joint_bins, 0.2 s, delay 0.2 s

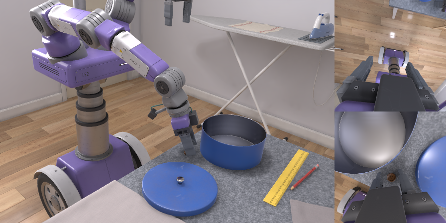R joints 4 79 7 40 -19 45 -30, 695 -119 25, 29 20 -94, 56 -83 0, 45. L joints -19 15 0 100 -20 72 26, 410 127 338, 0 0 -100, 0 -100 0, 94. Torso joints 194. Camera 1152 -788 551, -57 68 -45, 75 66 5

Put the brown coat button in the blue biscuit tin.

128 129 128 126 128 129 128 122 128 128 128 128 128 128 128 255 128
